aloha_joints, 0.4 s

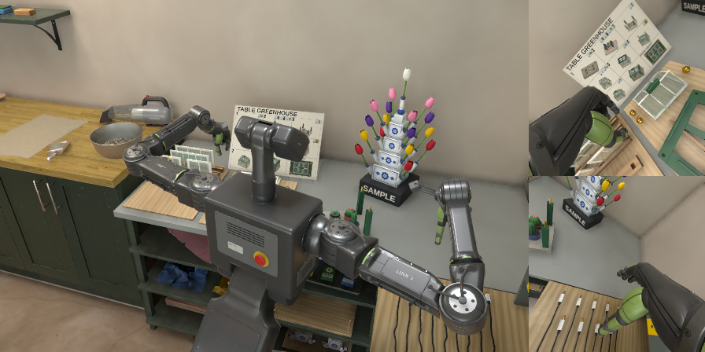R joints 91 105 -63 126 -88 79 -156, 332 -418 255, 0 0 -100, 100 0 0, 96, tips 15 -12 123, 21 106 124, 4 106 125, -13 107 122, -28 104 102. L joints 96 89 -83 99 85 -65 12, 459 487 200, 2 -1 -100, -100 -1 -2, 19, tips 15 -23 124, 15 -70 125, 6 -44 74, -10 -40 66, -22 -39 60. Torso joints 367. Base. Camera -782 -531 1065, 71 47 -53, 54 -84 -1
[1.670, 1.551, -1.451, 1.734, 1.480, -1.133, 0.215, 0.20, 0.015, -0.023, 0.124, 0.015, -0.070, 0.125, 0.006, -0.044, 0.074, -0.010, -0.040, 0.066, -0.022, -0.039, 0.060, 1.591, 1.825, -1.098, 2.208, -1.532, 1.374, -2.727, 1.00, 0.015, -0.012, 0.123, 0.021, 0.106, 0.124, 0.004, 0.106, 0.125, -0.013, 0.107, 0.122, -0.028, 0.104, 0.102, 0.367, 0.000, 0.000, 0.000]

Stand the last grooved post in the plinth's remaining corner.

[1.639, 1.665, -1.417, 1.588, 1.519, -1.136, 0.086, 0.19, 0.015, -0.024, 0.124, 0.015, -0.070, 0.126, 0.006, -0.044, 0.073, -0.010, -0.040, 0.065, -0.022, -0.039, 0.060, 1.591, 1.825, -1.098, 2.208, -1.532, 1.374, -2.726, 1.00, 0.015, -0.012, 0.123, 0.021, 0.106, 0.124, 0.004, 0.106, 0.125, -0.013, 0.107, 0.122, -0.028, 0.104, 0.102, 0.367, 0.000, 0.000, 0.000]
